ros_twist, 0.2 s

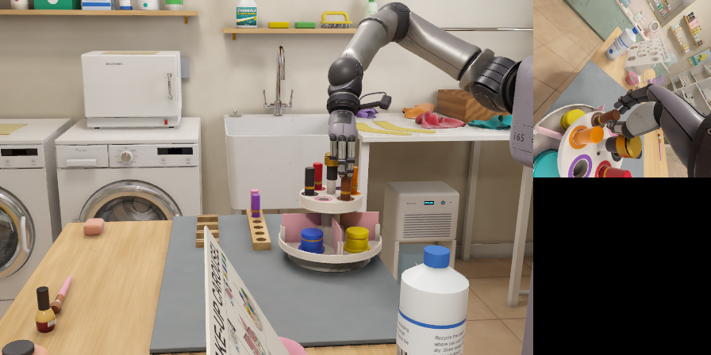R 493 -71 204, 1 3 -100, 50 86 3, 21, tips 13 22 104, 20 57 105, 5 56 105, -8 36 47. Base. Camera 1023 927 486, -33 -91 -26, -94 34 1

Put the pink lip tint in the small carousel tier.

twist: {linear: {x: 0.007, y: -0.028, z: 0.157}, angular: {x: 0.03, y: 0.04, z: -0.08}}
gripper: {position: 0.027}
thumb: {thumb_x: 0.000, thumb_y: 0.000, thumb_z: 0.000}
index: {index_x: 0.000, index_y: 0.000, index_z: 0.000}
middle: {middle_x: 0.000, middle_y: 0.000, middle_z: 0.000}
ring: {ring_x: 0.000, ring_y: 0.000, ring_z: 0.015}
cmd_vel: {linear: {x: 0.000, y: 0.000}, angular: {z: 0.00}}
